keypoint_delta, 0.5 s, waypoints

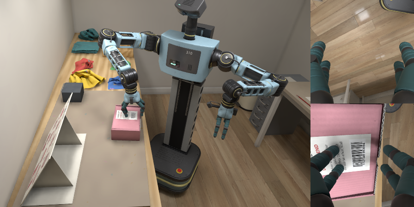R -53 768 1019, 14 99 1, 99 -14 4, 68, tips 19 -44 131, 19 41 131, -19 41 131, -19 -41 131. L 380 719 880, 0 100 1, 31 0 95, 112, tips 19 67 131, 19 -66 131, -19 -66 131, -19 66 131. Base. Camera 1669, 5 57 82, 100 -8 0

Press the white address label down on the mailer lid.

R493491500511496501465509500t500511500i500492500m500492500r500509500 L500500500t500500500i500501500m500500500r500500501 B500500500
